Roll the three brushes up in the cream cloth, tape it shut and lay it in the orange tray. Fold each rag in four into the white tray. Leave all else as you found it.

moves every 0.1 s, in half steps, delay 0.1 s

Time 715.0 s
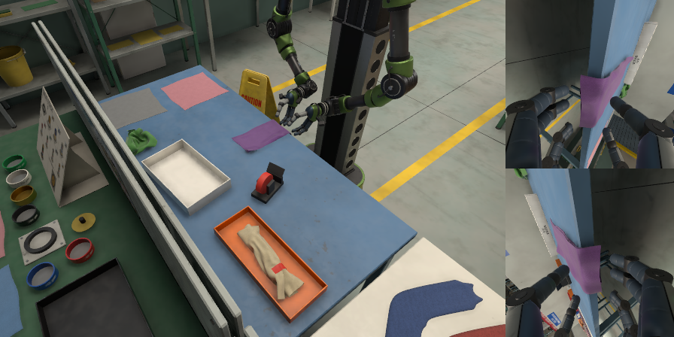C546 R529731559447549430540587530059t500461645i512537646m488537646e531661657 L543732542419549469459414470059t500539645i512462646m488463646e637660517

hold
hold
R500502500 L499502498
R496504498 L496504498
R493510493 L491508494
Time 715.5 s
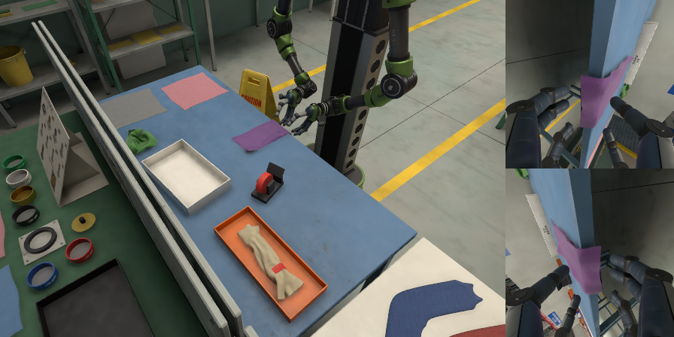C546 R529731559447548430540587529059t500461645i512537646m488537646e532661657 L542732542419549469459414470059t500539645i512462646m488463646e637661518

R488514489502500499500 L486510490
R483516485 L480512484499500503500
R478516483 L478512481
R474512481 L474510478
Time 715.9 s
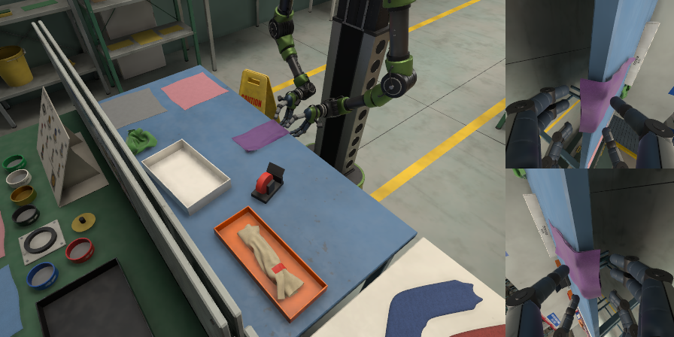C546 R527734557447548430540587530059t500461645i512537646m488537646e535662656 L540734540418549469460414470059t500539645i512462646m488463646e638661521

R473506479 L473504479t500499500i500501500m500501500
R477502482 L476500480m500500501
R481498486t500503500i500497500m500497500 L480498484t500497500i500503500m500503500
R490496492t500505500 L490496492t500495500i500504500m500503500
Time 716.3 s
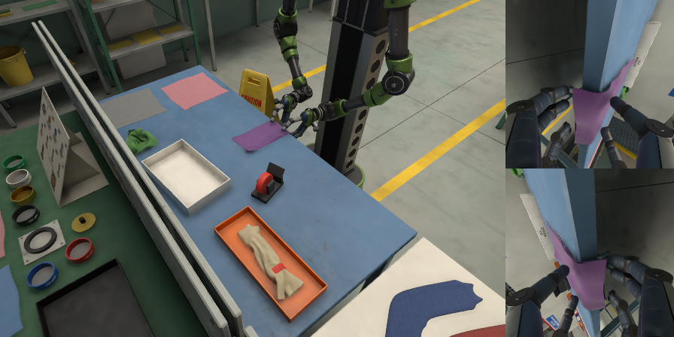C546 R523735554447549430540587530059t500461645i512537646m488537646e540663656 L536735537418548469460413470059t500538645i512463646m488463646e639662527

R499492498t500503500 L497494499t500497500i500503500
R505492504t500503500i500498500m500498500 L505494504t500497500i500502500m500502500
R510494508t500508498i500493499m500493499 L509494506t500492499i500506499m500507499
R510496508t500505500i500495500m500495500 L511494507t500496500i500505500m500505500
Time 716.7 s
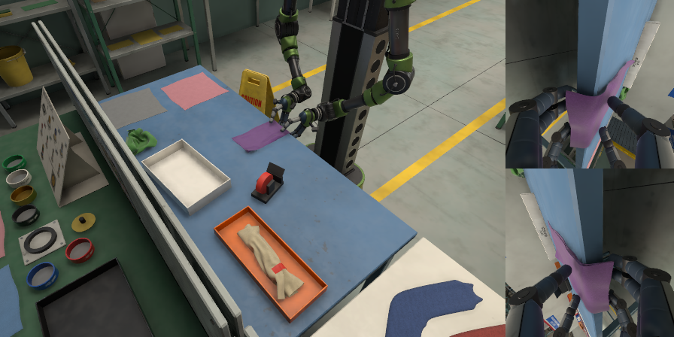C546 R522734553447549430540587530053t500465645i512535646m488535646e540663657 L534734536418548469460413470052t500535645i512466647m488465646e640662528

R510496508t500505500i500495500m500495500 L510494508t500498500i500502500m500501500
R509494506t500502501i500496501m500496501 L509494506t500494499i500506500m500505500
R509494506t500502500i500499500m500499500 L509494506t500496500i500504500m500504500
R508494505t500508498i500494499m500494499 L508496505i500505500
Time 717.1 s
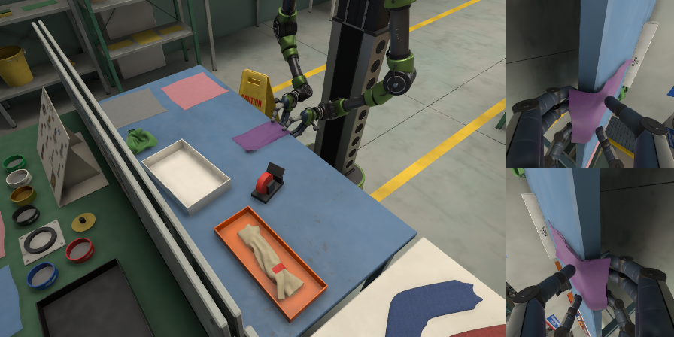C546 R524734554447549430540587530041t500471645i512529646m488529646e539662657 L536733537418548469460413470043t500530645i512470646m488470646e640661526

R505496504t500505500i500495500m500495500 L505496504t500497501i500504500m500504500
R505496504 L505496504t500496500i500504500m500504500
R503496505t500502502i500496501m500496501 L504494502t500496500i500504500m500504500
R504494502t500503500i500496500m500496500 L504494502t500495500i500504500m500504500
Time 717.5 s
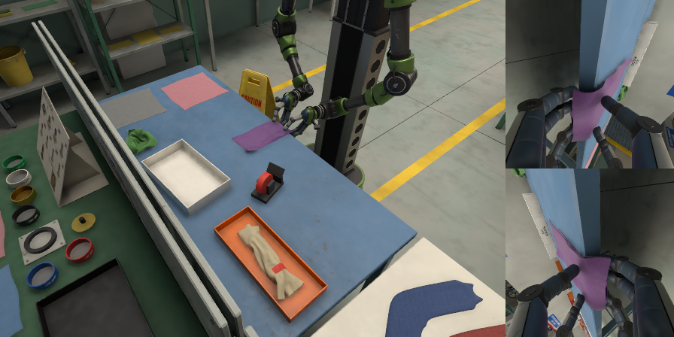C546 R524733555447549430540587530031t500477644i512525646m488525646e538662658 L537733538418548469460413470034t500525645i512475646m488474646e640661524

R504494502t500505500i500495500m500495500 L504494502i500504500m500504500
R504494502t500505500i500495500m500495500 Lt500496500i500504500m500504500
R504496502t500505500i500495500m500495500 L502496503t500496500i500504500m500504500
R504496502t500505500i500495500m500495500 L502496503t500496500i500504500m500504500
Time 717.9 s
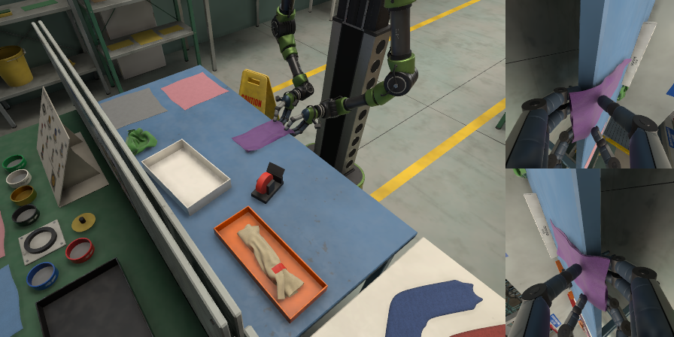C546 R525732556447549430540587530022t500481645i512519647m488519647e537662658 L538732538418548469460413470023t500520645i512480646m488480646e640661523

R504496502t500505500i500495500m500495500 L505496504t500496500i500504500m500504500
R504494502t500505500i500495500m500495500 L505496504t500496500i500504500m500504500
R504494502t500505500i500495500m500495500 L504494502t500496500i500504500m500504500
Rt500505500i500495500m500495500 L504494502t500496500i500504500m500504500
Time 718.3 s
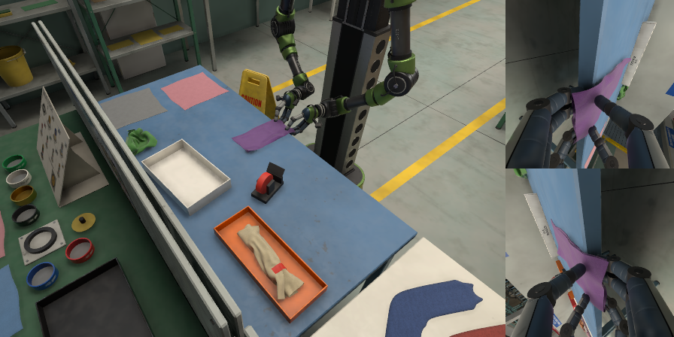C546 R526731556447549430540587530010t500486645i512514647m488514647e536662658 L538731538418548469460413470014t500515645i512484646m488484646e640661522

R502496503t500505500i500495500m500495500 Lt500496500i500504500m500504500
Rt500505500i500495500m500495500 Lt500496500i500504500m500504500
Rt500506500i500494500m500494500 Lt500496500i500504500m500504500
Rt500506500i500494500m500494500 Lt500496500i500504500m500504500
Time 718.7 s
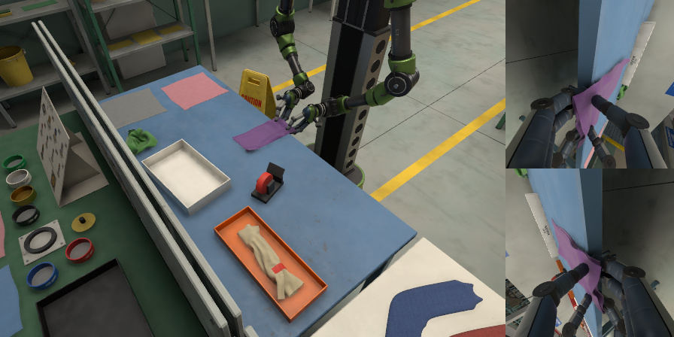C546 R526731556447549430540587530001t500491646i512509647m488510647e535661659 L539731539418548469460413470005t500510645i512489646m488488646e640660522

Rt500502499i500493499m500493499 Lt500496500i500504500m500504500
Ri500492498m500491498 L501498502t500495500i500505500m500504500
R500500500t500511495i500492496m500491496 Lt500494500i500505500m500505500
Rt500519492i500488494m500488494 Lt500498499i500506499m500506499
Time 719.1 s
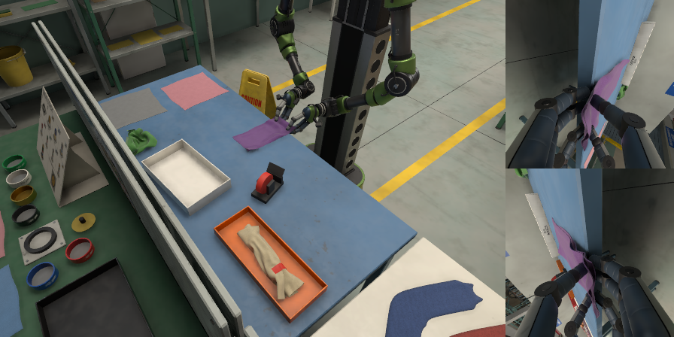C546 R526730556447549430540587530000t500489647i512507648m488507648e535661659 L539731539418548469460413470000t500508646i512491647m488491647e640660521

Rt500524488i500484491m500484491 Li500508499m500507499
Ri500484492 Li500509498m500508498
Lm500508499
Rm500483492 Lt500489496i500507497m500507497
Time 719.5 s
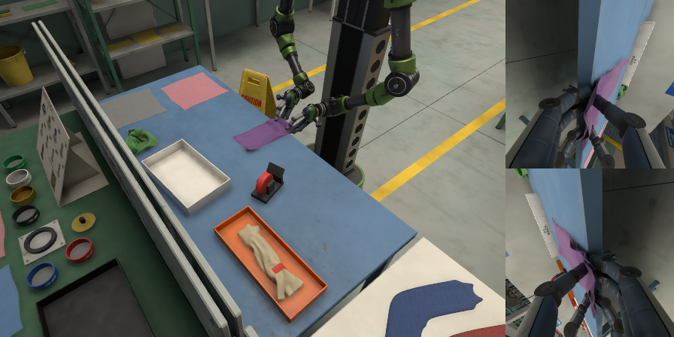C546 R526730556447549430540587530000t500491647i512507648m488508648e535661659 L539730539418548469460413470000t500510647i512494648m488493648e640660521

Lt500482492i500511494m500511494
Lt500477489i500516492m500515492
Lm500515492
Lt500478489
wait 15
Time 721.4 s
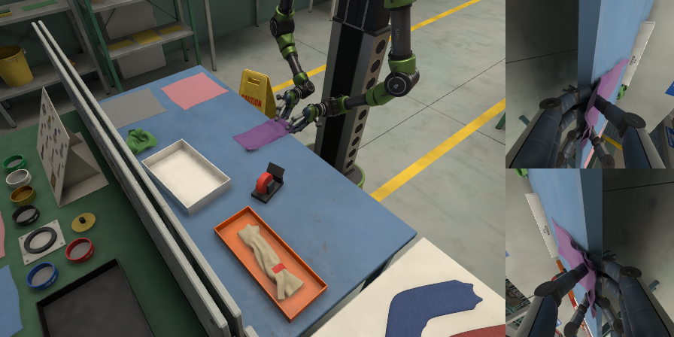C546 R526730556447549430540587530000t500491647i512507648m488508648e535661659 L539730539418548469460413470000t500510647i512494648m488494647e640660521

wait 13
Rt500522489
hold
hold
hold
hold
hold
hold
hold
hold
R500496500502500499500 L500496500501500497500
R498490497502500496500 L497490499502500496500
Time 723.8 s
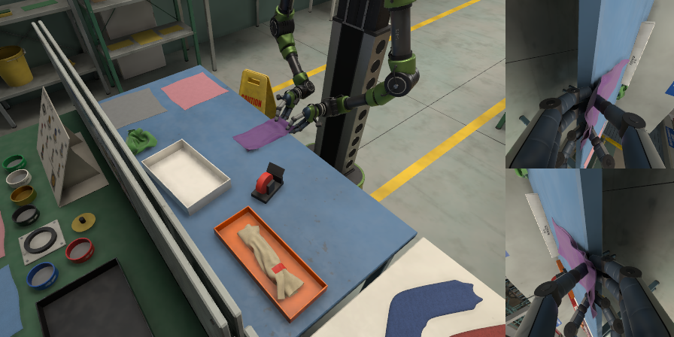C546 R526730556447549430540587530000t500491647i512507648m488508648e535661659 L539730539418548469460413470000t500510647i512494648m488494647e640660521

R494482494506500491500 L495482496506498491500
R490476492509500487500 L491474494509498487500
R486466490514500484500t500519491i500485493m500485493 L486466490513500483500t500482491i500515493m500512494
R481462486514500481500t500515494i500487495m500488495 L480462487515500479500t500486494i500512495m500508497
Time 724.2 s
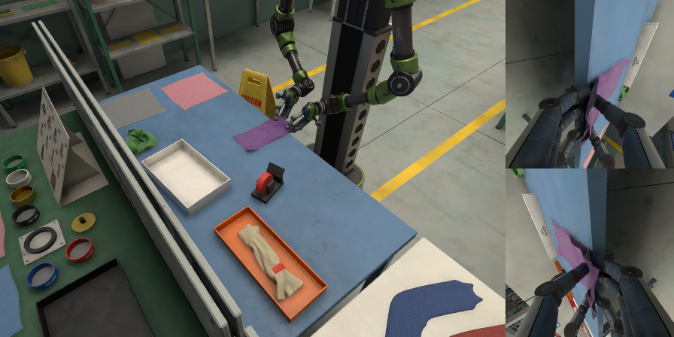C546 R525728556449553432544584533000t500492646i512509648m488508648e535660662 L538728538421553470456416467000t500509647i512493648m488495647e644659521

R477460482517500478500t500510496i500488496m500492497 L478462483517500478500t500488495i500510495m500507497
R476464484517500475500 L476464484517500475500i500511495m500508497
R476464484517500475500t500511495i500489495m500490496 L476464484519500474500
R475466483517500475500t500512495i500488495 L475466483519500474500i500510496
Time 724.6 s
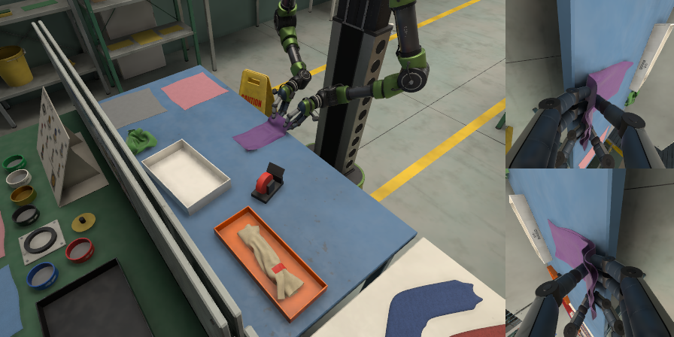C546 R522723553457566438554574541000t500492647i512509649m488508648e540658669 L535723536429566475446426460000t500509647i512493648m488493647e652657525

R472466482519500474500 L474466481520500476500
R471468480519500474500 L473468479520500476500
R470470479519500474500 L470470479520500476500
R469472477517498475500 L470472479520500476500
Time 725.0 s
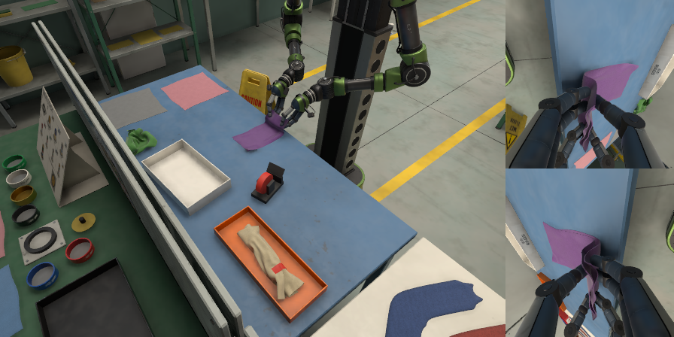C546 R518717551468578447564559548000t500493647i512509648m488509648e550658671 L531717533440578484436441451000t500509647i512493648m488493648e655657534

R469476477517498475500 L467476478519500474500
R469478477519500474500 L470480479519502474500
R472482478519500474500 L468484480519502474500
R473486479521500473500 L471486480519502474500
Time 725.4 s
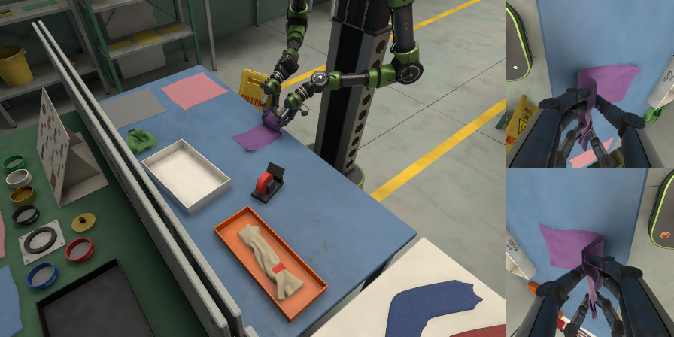C546 R512714547480587456572544554000t500493647i512509648m488509648e556660664 L526714529453588493428457445000t500509647i512493648m488493648e650660542

R473488479519498474500 L471488480519502474500
R472490478519498474500 L471490480519502474500
R472492478519498474500 L471492480521500473500
R472494478521500473500 L471494480521500473500
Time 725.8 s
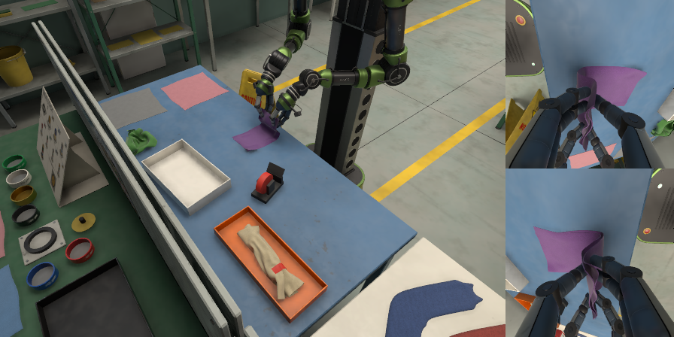C546 R508712544493593465577528557000t500493647i512509648m488509648e557664652 L521712526464593503423473442000t500509647i512493648m488493648e639663546

R472496478521500473500 L470496479521500473500
R470498479521500473500 L470498479519500474500
R470500479519500474500 L470500479519500474500
R470502479519500474500 L470502479519500474500
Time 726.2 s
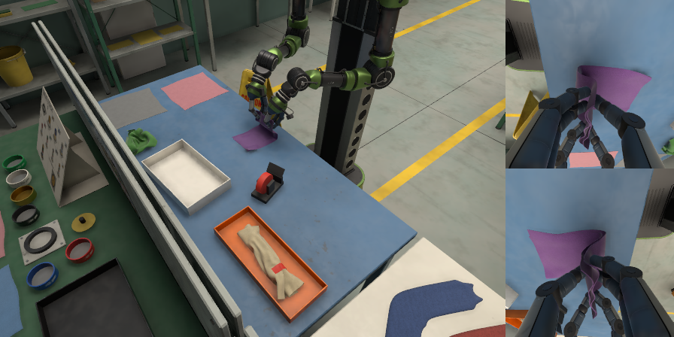C546 R503711540510597477580506560000t500493646i512509648m488508648e552666638 L516711522481597516420495440000t500509647i512493648m488493648e624666545

R470506479519500474500 L469506477519500474500
R469508477519500474500 L469508477519500474500
R467512478520500476500 L469512477519500474500
R466514476520500476500 L466514476519500474500
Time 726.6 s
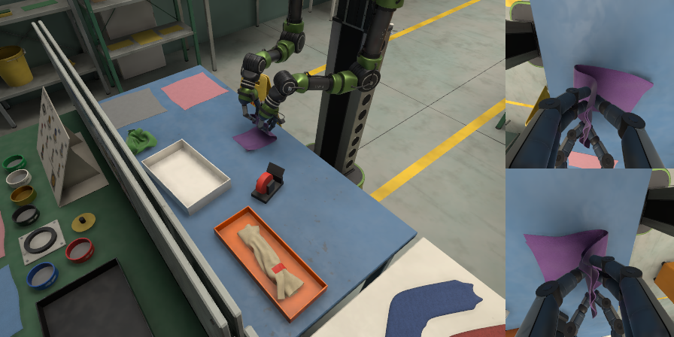C546 R498713536525596488579486560000t500493646i512508648m488508648e545666625 L511713519496596527421514440000t500509647i512493648m488493648e608666540

R466520476520500476500m500490496 L466520476519500474500
R466522476517500475500i500490496 L466524476517502475500
R467528478518500477500t500513494i500489495m500489495 L468528475516500476500
R468530480517500478500t500514493i500487494m500487494 L469530477515500479500t500487494i500511495
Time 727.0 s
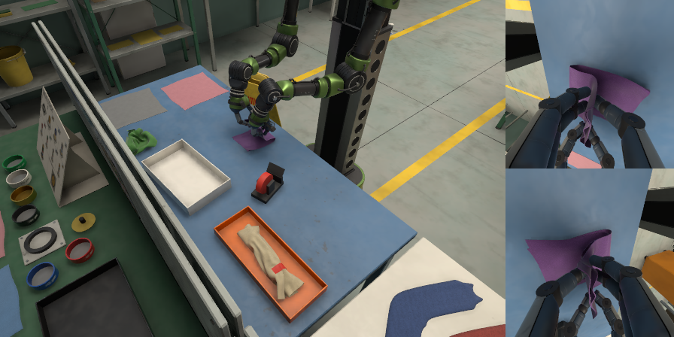C546 R493716532540592500576468557000t500493646i512508648m488508648e535664612 L505716515511592538424533443000t500509647i512493648m488493648e593664534

R471530480514500481500t500516492i500486494m500486494 L473528479514500481500t500485493i500512494m500511495
R476526484511500484500t500517491i500485493m500485493 L478526483512500485500t500484493i500513494m500512495
R481520488508500490500t500519490i500484492m500484492 L483520487507500489500t500482491i500515493m500514494
R489514493504500495500m500483492 L489514493505500492500t500481490i500516492m500515493
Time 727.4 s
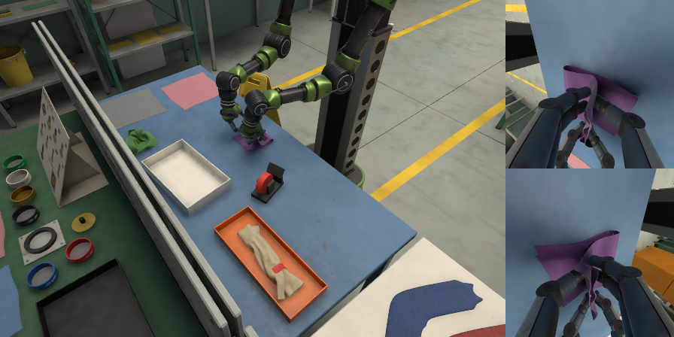C546 R488721528551586508570453553000t500494646i512507648m488508648e525659601 L500721511522586546429547447000t500509647i512493648m488493648e580659528

Ri500484493 Lt500479489i500517492m500516492
R500502500500500500500t500517491i500486494m500485493 L500502500t500482491i500515493m500514494
Rt500515493i500487495m500487494 L503500501t500487494i500511495m500510496
Rt500510496i500491497m500491496 Lt500488495i500510496m500509497
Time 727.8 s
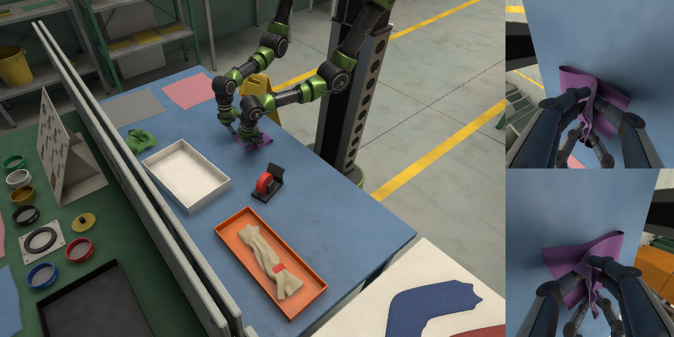C546 R486723527553584510569450552000t500494646i512507647m488507648e523657598 L499723510525584548431551448000t500509647i512493648m488494647e576657526

Lm500509496
Rt500511495
hold
R497498499 L500498500
R496498498t500511495 L496498498t500488495m500509496
R495498496t500507496i500494497m500494497 L495498496t500491496i500507496m500506497
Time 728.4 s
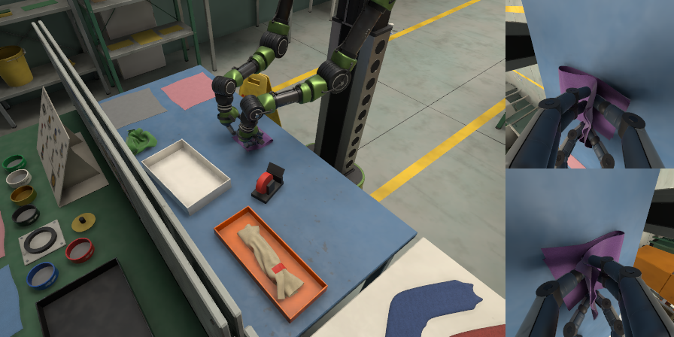C546 R486723527553584510569450552000t500493646i512506648m488507648e522657598 L499723510525584548431550448000t500509647i512493648m488493648e576657526

R496496498t500503498i500497498m500497498 L495496496t500495498i500503498m500503498
R497496499t500492499i500507499m500506499 Lt500506499i500493499m500493499
Rt500498499i500502499m500501499 Lt500500499i500499499m500500499
R500494500t500489499i500510499m500509499 L503496501t500509499i500491499m500491499
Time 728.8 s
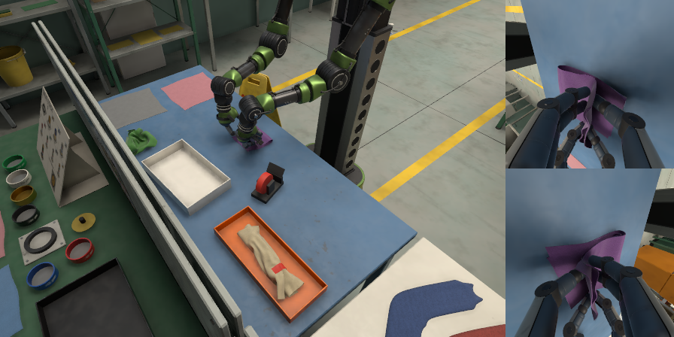C546 R485723526553584510569450552000t500492646i512507647m488508647e522656597 L498723509525584548431550448000t500509646i512492648m488492647e575656526

R500492500t500497500i500504500m500503500 L500494500t500503500i500497500m500497500
R499492498t500490500i500510500m500510500 L499492498t500510500i500490500m500490500
R499494498t500497500i500504500m500504500 L496492498t500503500i500497500m500497500
R493492497t500491500i500509500m500510500 L495492496t500509500i500491500m500491500
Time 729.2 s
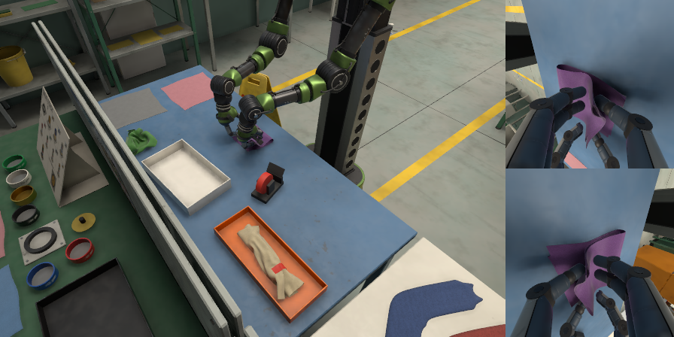C546 R485722526553584510569450552013t500484645i512514646m488514647e521656597 L497722509525584548431550448013t500516646i512486647m488486647e575656525

R490490495t500497500i500503500m500504500 L493490493t500502500i500497500m500497500
R483488492t500492500i500508500m500508500 L487488487t500508500i500492500m500492500
R477486491 L482484483m500494500
R471480488 L477480479
